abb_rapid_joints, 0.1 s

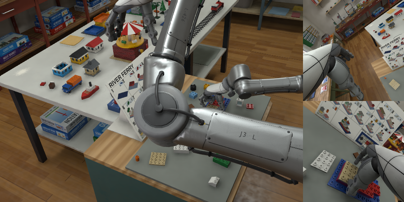R joints 2 46 -19 103 22 -55 36, 563 -448 51, 1 0 -100, 99 -10 1, 32, tips 14 19 125, 16 88 127, 7 47 80, -11 44 71. L joints 88 25 -38 95 52 -116 67, 675 -5 599, 0 0 -100, -100 0 0, 104, tips 9 10 133, 25 -112 135, 6 -113 135, -11 -113 131. Torso joints 913. Base. Camera 293 661 957, 37 -71 -60, -90 -42 -6
T_ROB_R: MoveAbsJ [1.9,46.0,-19.2,103.3,22.4,-55.3,36.4], vmax, fine, tool0;
T_ROB_R: g_MoveTo 32.3;
T_ROB_R: Set_thumb [14.2,19.0,125.3];
T_ROB_R: Set_index [16.0,87.9,127.4];
T_ROB_R: Set_middle [6.8,47.1,80.0];
T_ROB_R: Set_ring [-10.8,43.7,71.3];
T_ROB_L: MoveAbsJ [88.2,24.8,-38.5,95.0,51.9,-115.7,66.8], vmax, fine, tool0;
T_ROB_L: g_MoveTo 103.7;
T_ROB_L: Set_thumb [8.8,9.9,133.1];
T_ROB_L: Set_index [24.9,-112.5,134.8];
T_ROB_L: Set_middle [6.5,-112.5,135.3];
T_ROB_L: Set_ring [-11.4,-113.3,131.3];
Set_torso [913.4];
Set_base [0.0,0.0,0.0];

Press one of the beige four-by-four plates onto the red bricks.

T_ROB_R: MoveAbsJ [1.8,46.0,-19.3,103.3,22.4,-55.3,36.4], vmax, fine, tool0;
T_ROB_R: g_MoveTo 38.9;
T_ROB_R: Set_thumb [13.2,11.0,126.3];
T_ROB_R: Set_index [16.9,86.5,126.8];
T_ROB_R: Set_middle [6.8,47.5,80.3];
T_ROB_R: Set_ring [-10.8,43.4,71.6];
T_ROB_L: MoveAbsJ [88.1,24.8,-38.5,95.0,51.9,-115.7,66.8], vmax, fine, tool0;
Set_base [-0.1,0.0,0.0];
